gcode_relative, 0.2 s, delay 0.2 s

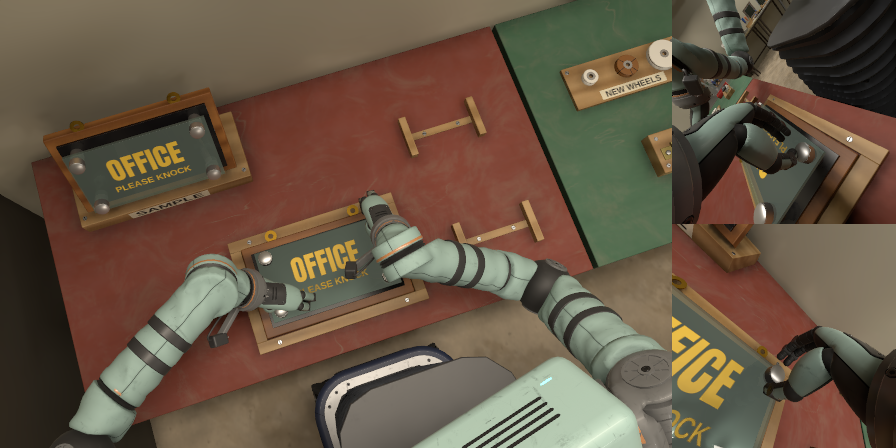R 460 -19 66, 0 1 -100, 99 -10 0, 36, tips 11 13 104, 18 62 105, 3 62 105. L 365 165 73, -1 -2 -100, 29 96 -2, 22, tips 12 -27 101, 17 -62 105, 4 -62 105. Base. Camera 235 139 1163, 21 -9 -97, -32 -95 2

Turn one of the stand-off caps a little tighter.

T1 G91 G1 X-0.1 Y0.3 Z1.4 A-0.2 B0.0 C4.4 S32.6
T2 G91 G1 X0.0 Y1.1 Z1.4 A0.4 B-0.1 C4.3 S39.4
T2 M100 (thumb) -4.4 -23.8 2.2
